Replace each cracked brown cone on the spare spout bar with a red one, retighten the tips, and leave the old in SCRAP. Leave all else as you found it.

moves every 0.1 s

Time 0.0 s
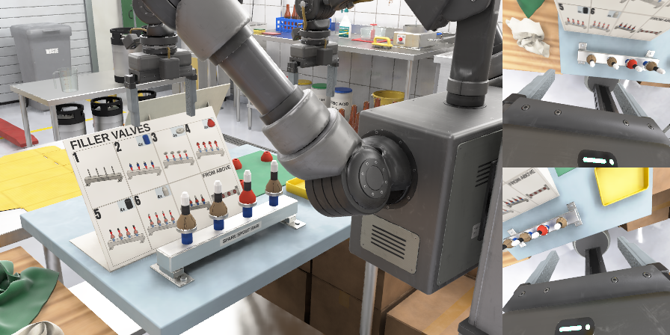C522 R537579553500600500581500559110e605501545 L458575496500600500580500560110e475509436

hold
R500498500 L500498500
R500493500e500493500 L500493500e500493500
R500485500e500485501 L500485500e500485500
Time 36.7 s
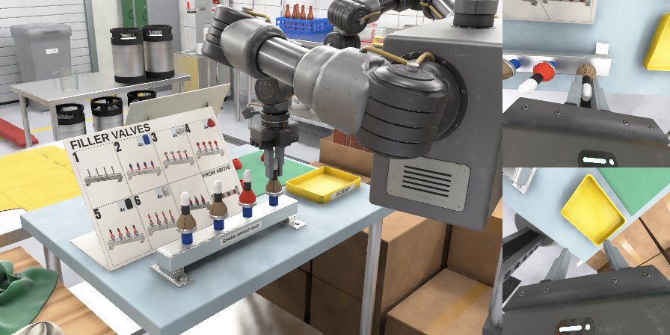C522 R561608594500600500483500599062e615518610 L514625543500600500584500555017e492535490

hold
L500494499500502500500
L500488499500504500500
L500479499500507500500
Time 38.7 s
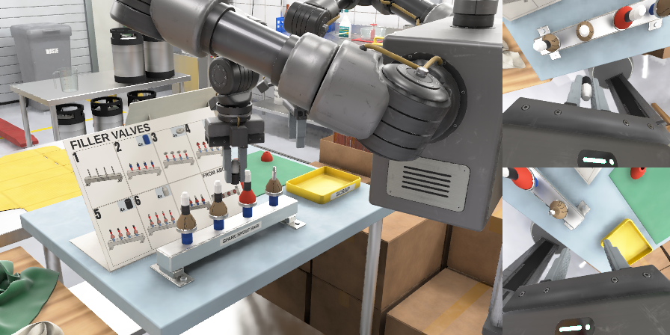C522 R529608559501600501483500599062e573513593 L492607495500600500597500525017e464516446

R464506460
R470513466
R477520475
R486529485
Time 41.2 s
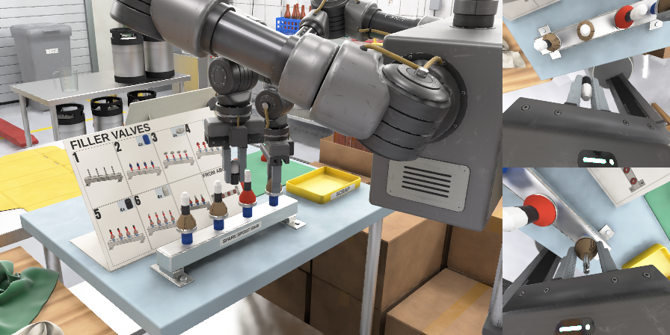C522 R514632543500600500483500599038e551531581 L492607495500600500597501525017e464516446

R500474500
R501465501e508472499
R503459504
R507459509
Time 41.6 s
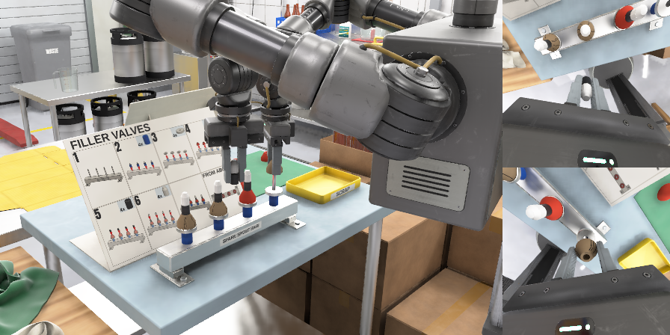C522 R514619544500600500483500599038e554521581 L491607495500600500597501525017e464516446

R515468519 L501500500500501500500
R521480528
R526500536
R528516539e529508527
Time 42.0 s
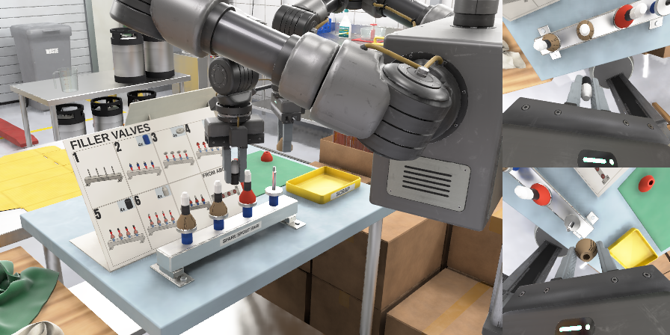C522 R522610554500600500483500599038e566515589 L492607495500600500597500524017e464516446

R527529537
R524536534
R523541530
R523542530
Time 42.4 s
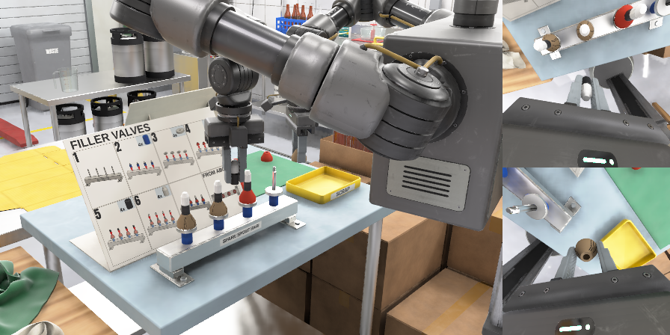C522 R533625568500600500483500599038e576525600 L492607495500600500597500524017e464516446

R524539532e523526519
R525534534e530526520
R527526538e538527521
R529519540e541521519
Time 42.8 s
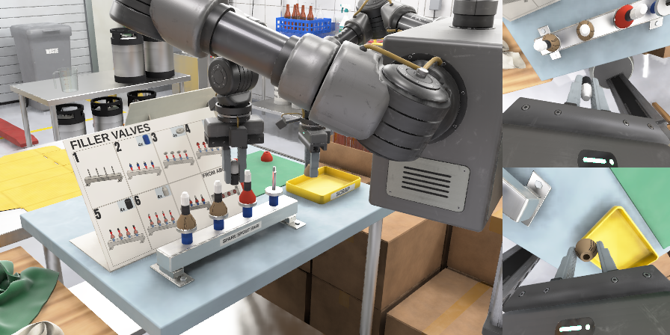C522 R543639583500600500483500599038e588537608 L492608495500600500597500524017e464516445

R527514537e539518515
R523513531e533517511
R515511520e521514506
R508509511
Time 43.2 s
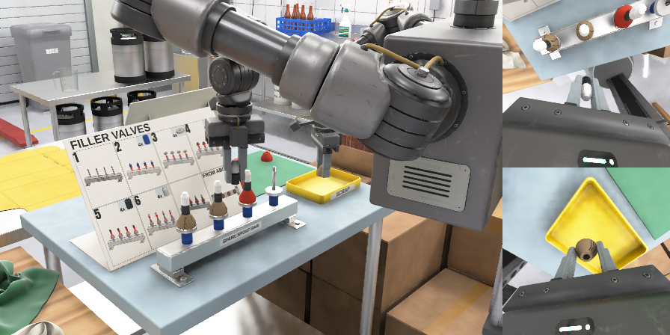C522 R553645596500600500483500599038e602543613 L492607495500600500597501524017e464516445

hold
R500501501
R500500500
hold
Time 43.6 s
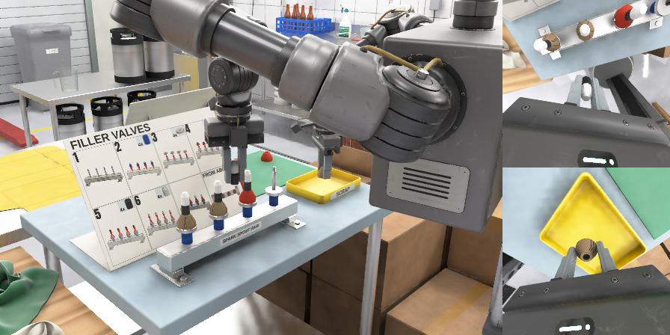C522 R554646597500600500483500599038e602544613 L492607495500600500597500524017e464516445

R501501499
R500508496
R500516494
R500522496
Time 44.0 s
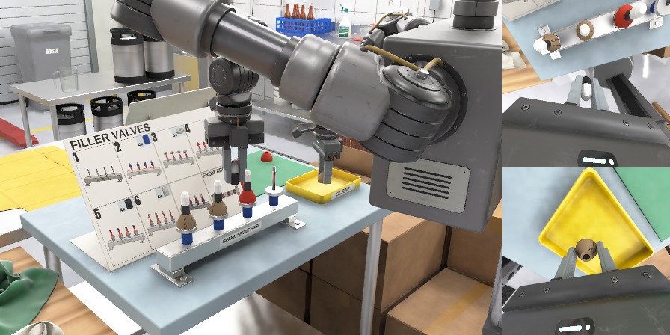C522 R554651595500600500483500599038e601547613 L492607495500600500597501524017e464516445

R500522499
R500517500
R501511500
hold
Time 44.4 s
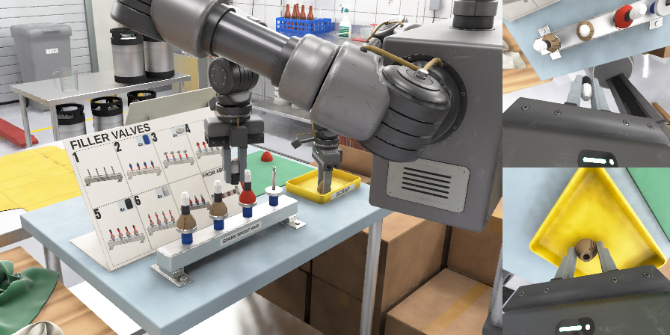C522 R554657595500600500483500599038e600552613 L492607495500600499597501524017e464516445

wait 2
R500500500
R500500500500500500514
R500500500500500500509
hold
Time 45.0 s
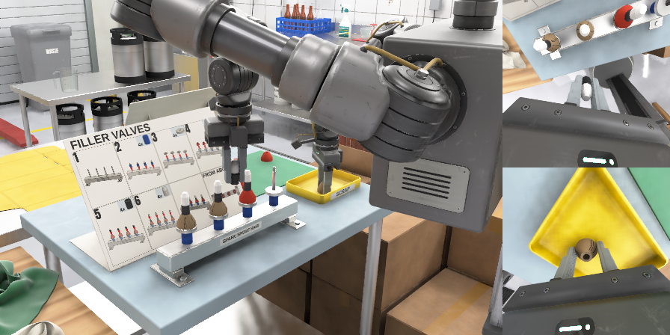C522 R554657595500600500483500599046e600552613 L492607495500600500597501524017e464516445

hold
hold
hold
R500499500
R500493500
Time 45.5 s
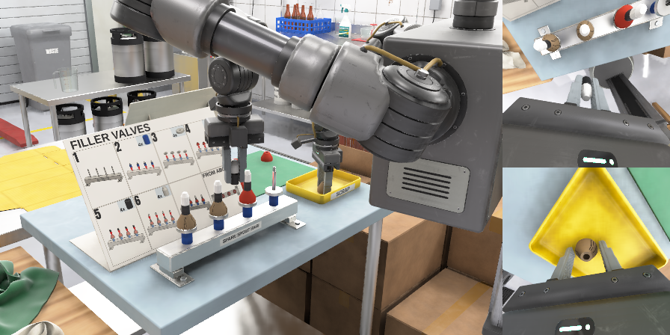C522 R554657595500600500483500599047e600552613 L492607495500600500597500524017e464516445

R499485500500500500504
R495475500500499500500e499482500 Le499500500
R488470500500497500507e494479498
R475471501500494500500e483480495
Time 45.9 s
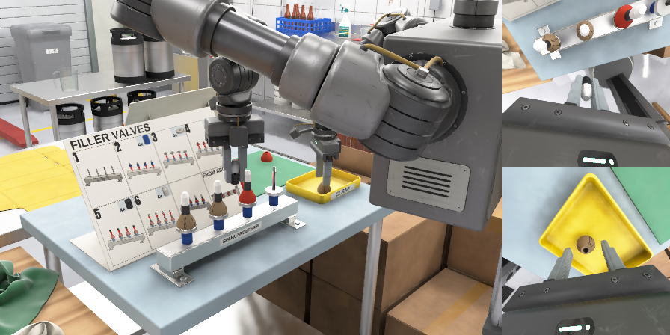C522 R552648595500600500481500598054e600546613 L492607495500600500597501524017e464516445

R463478501500491499503e471486491
R452487502500489499500e459491486
R447497503500487500503e454498482
R444499503500486500500e451500478
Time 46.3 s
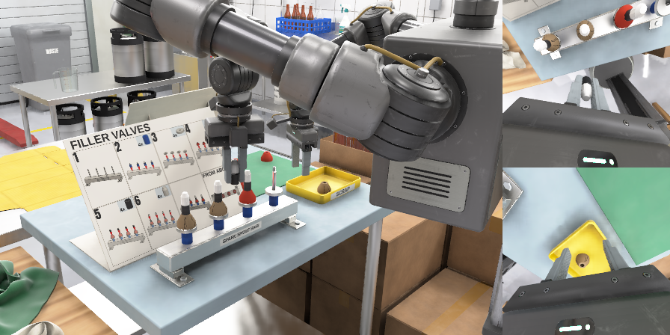C522 R536642596500600500469500595060e585542607 L492607495500600500597501524017e464516446

R444501503500486500503e453503476
R444501503500486501500e452504471
R445500503500486501500
R450499503501487500500
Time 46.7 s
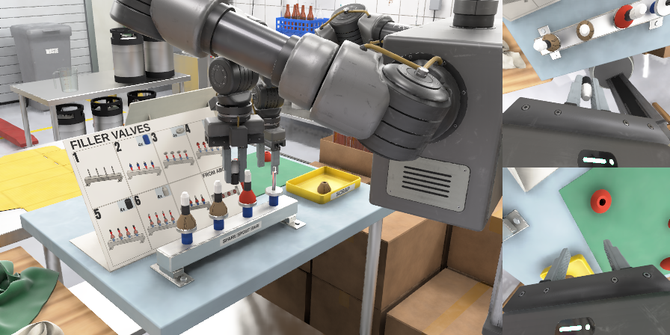C522 R510642598500600499448501585063e564543596 L492607495500600500597501524017e464516446

R456502502501488500503
R465503502501491501500
R475505502500494501500e479517475
R487506501
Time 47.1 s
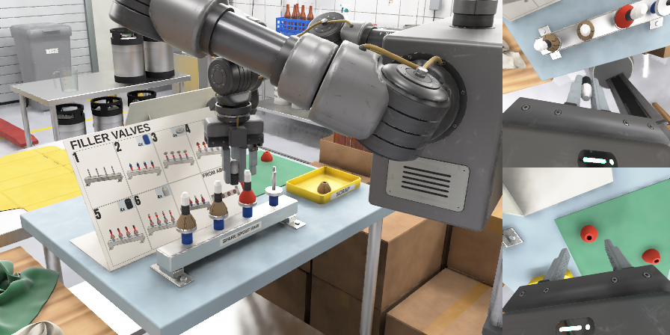C522 R495643599500600500437500578066e550548583 L491607495500600500597500524017e464516446

R495506500500499500500
R499503501
hold
hold
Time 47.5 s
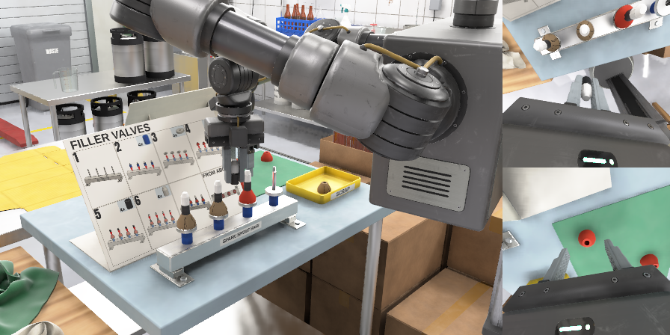C522 R494645599500600500436500577066e548551581 L492607495500600500597501524017e464516446

hold
R500505501500500500503
R500512501500500500492
R500519501
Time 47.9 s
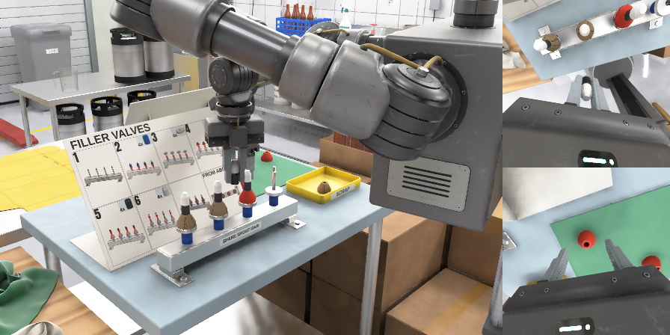C522 R494648599500600500436500577069e548553580 L492607495500600500597501524017e464516446

R500522501500500500486
R500521500
R500518500
R500512500
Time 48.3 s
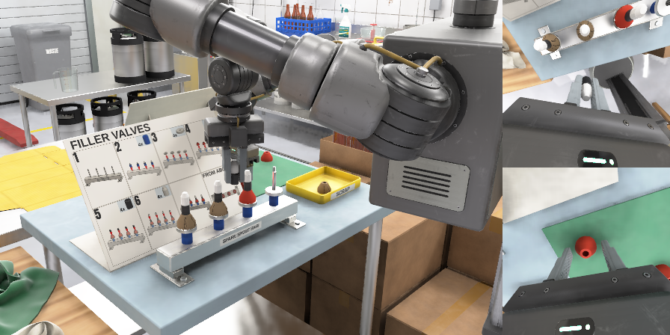C522 R494656600500600500436501577055e547560577 L492607495500600500597500524017e464516446

R500507500
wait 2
R500500499
R500500500500500500471
hold
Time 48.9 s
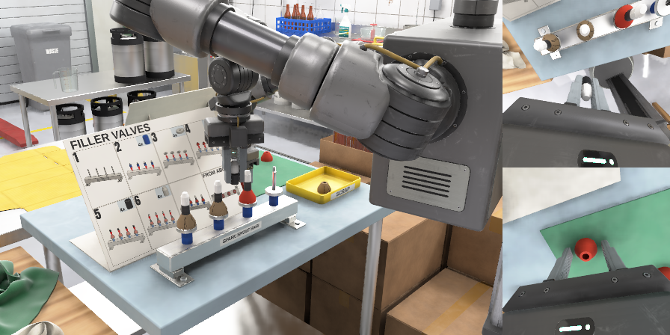C522 R493657600500600500436500577055e546562576 L492607495500600500597500524017e464516446

hold
hold
hold
hold
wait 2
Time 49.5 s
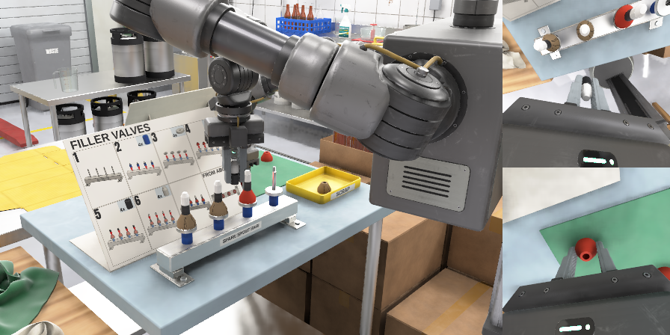C522 R493657600500600500436500577036e546562576 L492607495500600500597500524017e464516446

R501493499500501500500
R501485499500503500500
R502472497501505500500
R506463493500506500500
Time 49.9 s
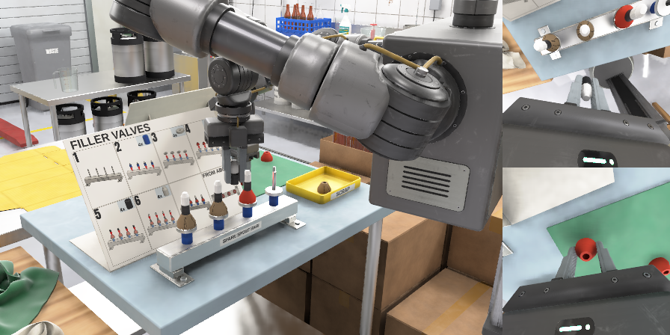C522 R494649599500600501440499580036e548557579 L491607495500600500597500524017e464516446

R512456486500508500500
R518456479500509500500
R523458473500509500500
R526462469499509500500e525470520
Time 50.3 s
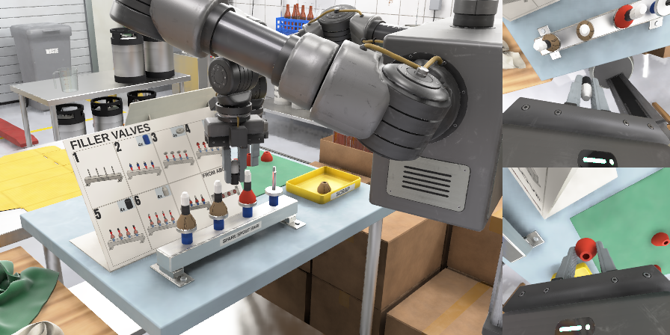C522 R500634591499600501449499586036e558543590 L492607495500600500597500524017e464516445

R527464466499510499500e522466514
R527466465499510499500e517464507
R528466464499510499500e516464504
R527468463499509499500e512465499
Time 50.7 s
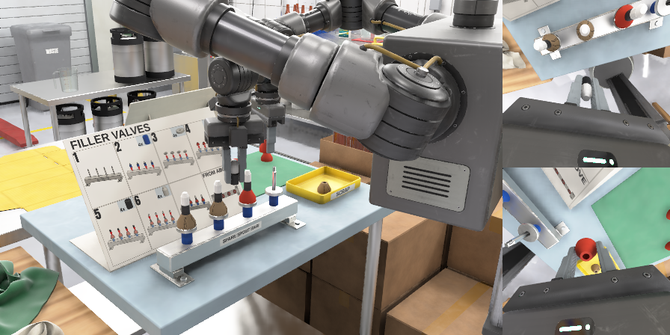C522 R513618575499600501463499593036e566528594 L492607495500600500597500524017e464516446

R521471459499509499500e505471494
R515477457499509499500e497480490
R507484456499509499500e490487487
R500491456500508499500e482488480
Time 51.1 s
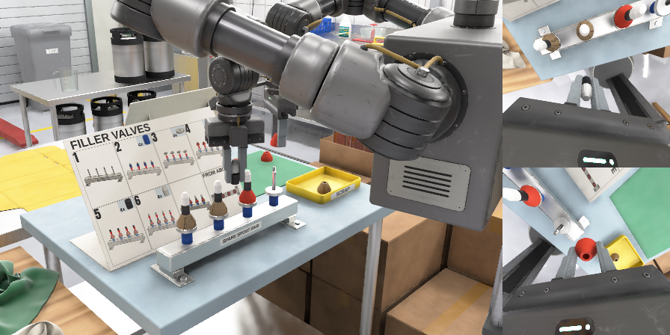C522 R518609558500600500476500597036e566519591 L492607495500600500597501524017e464516446

R495499461500507499500e479489477
R493505466499506500500e480496479
R494510475499504500500
R497514483500502500500
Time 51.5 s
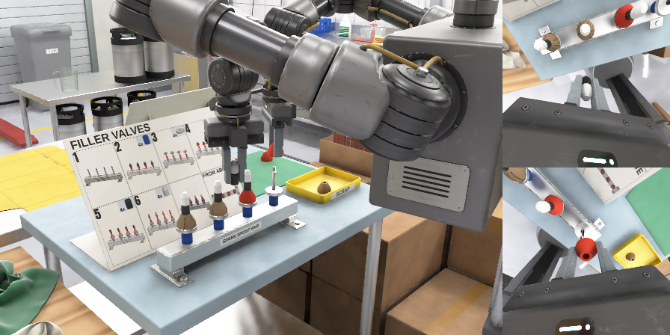C522 R515611546500600500482500598036e558517583 L492607495500600500597500524017e464516446

R498514492500501500500
R499513496
R500509499
R501505499
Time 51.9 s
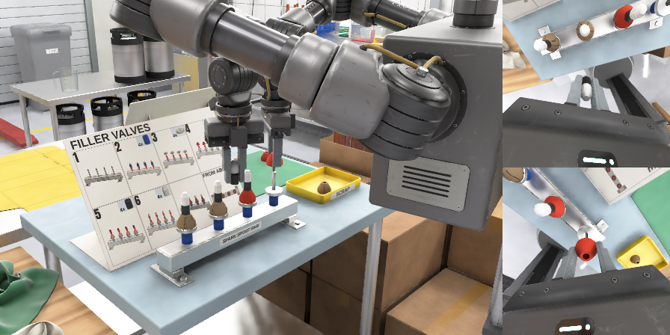C522 R515616543500600500483500599036e555521581 L492607495500600500597500524017e464516446

hold
R500500500
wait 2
R500500500
R500502500
R500504500
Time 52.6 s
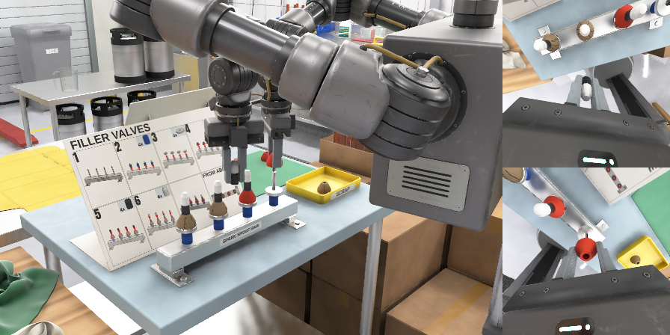C522 R515617543500600500483500599036e555521582 L492607495500600500597500524017e464516446

R500506500
R500506500
R500506500
R500505499
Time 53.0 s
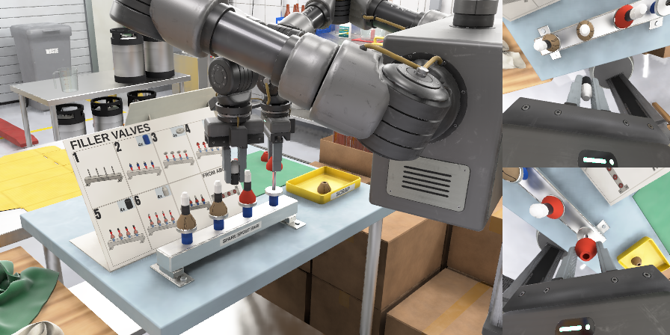C522 R515619543500600500483500599036e554523582 L492607495500600500597500524017e464516446

R500505499
R500505500
R500505500
R500505500
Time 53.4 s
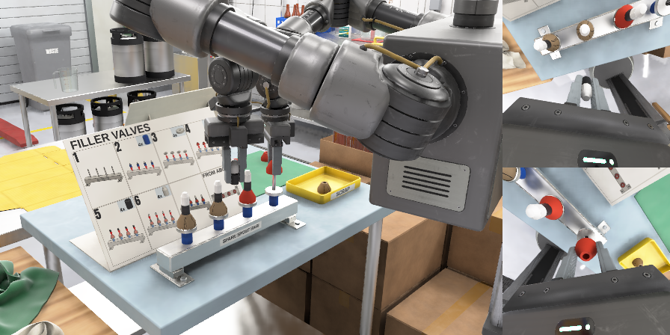C522 R515621543500600500483500599036e553525582 L492607495500600500597500524017e464516446

hold
hold
R501500500
hold
R500502500
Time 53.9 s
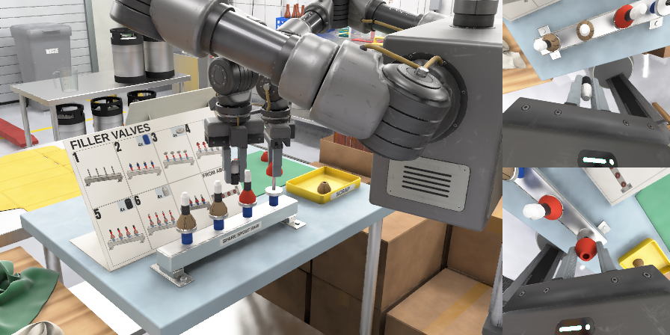C522 R515622543500600500483500599036e553526582 L492607495500600500597500524017e464516446

R500509500
R500516500
R500520500
R500520500
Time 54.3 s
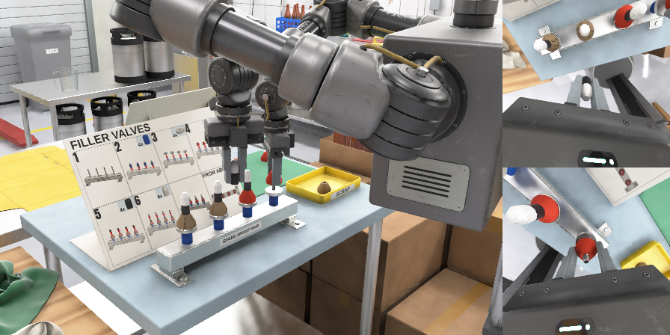C522 R515629543500600500483500599036e552530582 L492607495500600500597500524017e464516446

R500515500e497509499
R500510500e498505499
R500505500e500502501
Re500502501
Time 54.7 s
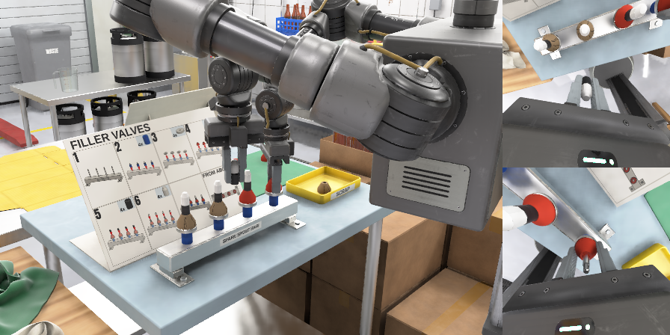C522 R515633543500600500483500599036e551533582 L492607495500600500597500524017e464516446

hold
hold
R500500500500500500515
R500500500500500500512
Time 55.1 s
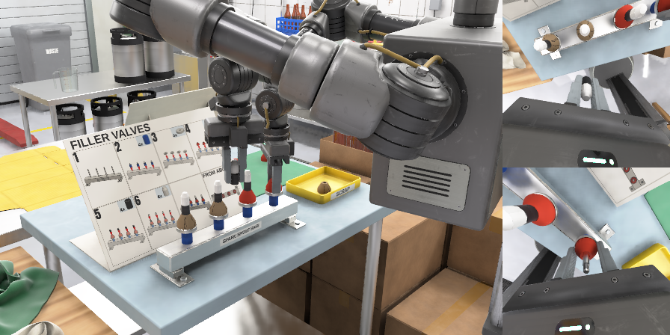C522 R515633543500600500483500599046e551533582 L492607495500600500597500524017e464516446

hold
hold
R501498500
R501493500
